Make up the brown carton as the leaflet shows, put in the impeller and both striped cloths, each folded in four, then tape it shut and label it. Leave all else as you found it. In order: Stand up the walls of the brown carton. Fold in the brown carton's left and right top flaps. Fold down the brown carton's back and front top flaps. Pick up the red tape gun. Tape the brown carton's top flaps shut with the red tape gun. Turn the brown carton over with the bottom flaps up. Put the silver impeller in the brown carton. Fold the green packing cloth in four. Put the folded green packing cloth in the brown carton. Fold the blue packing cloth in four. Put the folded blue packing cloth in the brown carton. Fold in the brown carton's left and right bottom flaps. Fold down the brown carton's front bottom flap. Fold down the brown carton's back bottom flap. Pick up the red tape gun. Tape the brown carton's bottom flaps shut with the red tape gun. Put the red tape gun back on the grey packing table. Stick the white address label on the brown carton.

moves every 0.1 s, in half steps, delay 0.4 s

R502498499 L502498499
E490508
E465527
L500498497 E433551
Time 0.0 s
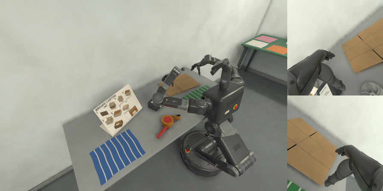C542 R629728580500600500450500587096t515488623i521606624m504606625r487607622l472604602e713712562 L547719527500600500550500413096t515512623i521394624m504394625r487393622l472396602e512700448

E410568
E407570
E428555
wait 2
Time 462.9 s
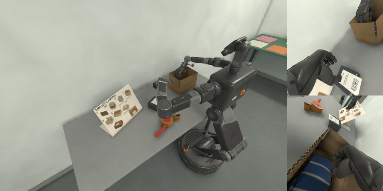C542 R583736569504600503413505450026t515526624i521567625m504567625r487568622l472570609e675689561 L519716498498599510520510402045t515483624i521423625m504423625r487422622l473421609e518665391

R509476508498500503500t500497500i500503500m500503500r500502500l500503500
R518454516496500507500r500503500
R524440522495500508500t500495500i500504500m500505500r500504500l500505500e522476509
R524442522495500508500t500497500m500503500l500503500
R534444533495500508500t500494500i500505500m500505500r500505500l500505500
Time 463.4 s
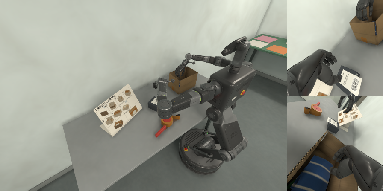C542 R585731569503600502413503450026t515526624i521567625m504567625r487568622l472570609e676688561 L519716498499599510520510402045t515483624i521423625m504423625r487422622l473421609e518665391

R545446545495500508500t500497500i500503500m500502500r500503500l500502500
R555450551495500508500t500493500i500507500m500506500r500507500l500506500
R555454548495500508500l500505500
R538470533
hold
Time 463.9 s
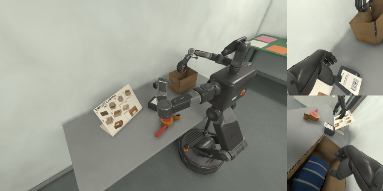C542 R590717576496600497413495450039t515520624i521574625m504574625r487574622l472576609e681684563 L519716498498599510520510402045t515483624i521423625m504423625r487422622l473421609e518665391

hold
hold
R501496498
hold
hold
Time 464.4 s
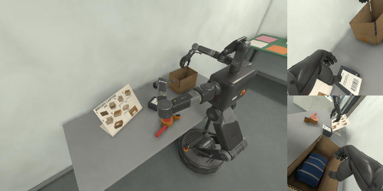C542 R599711584491599495414490450050t515514624i521579625m504579625r487580622l472581609e687681564 L520716498498599510520510402045t515483624i521423625m504423625r487422622l473421609e518665391

hold
hold
R503496499 B497497498
B489488492
R507496497501500503500 B481479485
R515496498 B478475482
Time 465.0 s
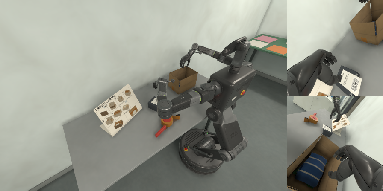C542 R598710584491599495414490450050t515514624i521579625m504579625r487580622l472582609e687681564 L519716498498599510520510402045t515483624i521423625m504423625r487422622l473421609e518665391

B482480486
hold
hold
hold
hold
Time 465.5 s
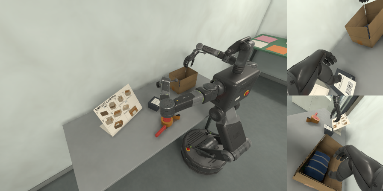C542 R613710583491599495412489453050t515514624i521579625m504579625r487580622l472582609e701681560 L530716500499599510516510402045t515483624i521423625m504423625r487422622l473421609e526665393

hold
hold
hold
hold
hold
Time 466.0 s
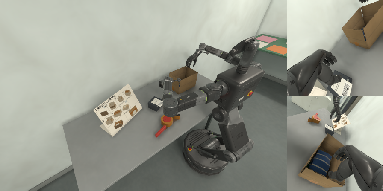C542 R615710583491599495412490454050t515514624i521579625m504579625r487580622l472582609e704681559 L532717501500599510515510402045t515483624i521423625m504423625r487422622l473421609e528666394

hold
hold
R513500505t500497500i500503500m500503500r500502500l500503500 L507500513502514501500t500503500i500497500m500497500r500498500l500497500
R524502511499498502500t500498500i500502500 L510504526503526499500r500497500
R530504517498498503500t500495500i500505500m500505500r500505500l501503500 L513506535503534499500t500505500i500495500m500495500r500495500l500495500
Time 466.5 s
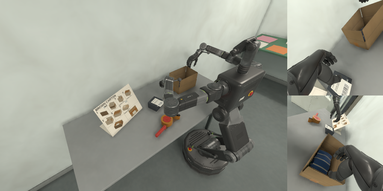C542 R617710583490599495412489454050t515514624i521579625m504579625r487580622l472582609e705681559 L534716501499599510515511402045t515483624i521423625m504423625r487422622l473421609e528665394

R528504516498498503500t500498500i500502500m500502500r500502500l500502500 L510506535503536499500t500502500i500498500m500498500r500498500l500498500
R528504516t500495500i500505500m500505500r500505500l501502500 L510506535504536497500t500506500i500495500m500495500r500495500l501498500
R529504514498498503500t500498500i500502500m500502500r500502500l500502500 L511506534504536497500t500502500i500498500m500498500r500498500l500498500
R529504514t500494500i500506500m500506500r501506500l500504500 L511508534505534498500t500507500i500494500m500494500r500494500l500494500
R529504514498498503500t500498500i500502500m500502500r501502500 L511508534504534500500t500502500i500498500m500498500r500498500l499497500
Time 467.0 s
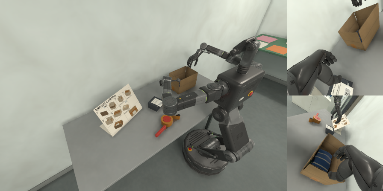C542 R620711585489599495412488454056t515512624i521582625m504582625r487583622l472585609e706682559 L535717505501599511501511401052t515486624i521420625m504420625r487419622l473417609e527666398

R528504516t501494500i500506500m501506500r500506500l500505499 L511508534503536499500t500507500i500493500m500493500r500494500l500496499
R528504516499500502500t501498500i500501500m501502500r500502500l500502499 L511506534503536499500t501502500i500498500m500498500r500498500l500498500
R528504516499498502500t500493500i500506500m500506500r500506500l500505498 L510508535503536499500t501506500i500494500m500494500r500493500l500495498
R528504516498498503500t500498500i500502500m500502500r500502500l500503499 L508506534504534500500t500502500i500498500m500498500r500498500l500498499
R526504515498498503500t500493500i500507500m500507500r500506500l500507497 L511508534503536499500t500507500i500493500m500493500r500493500l500493497
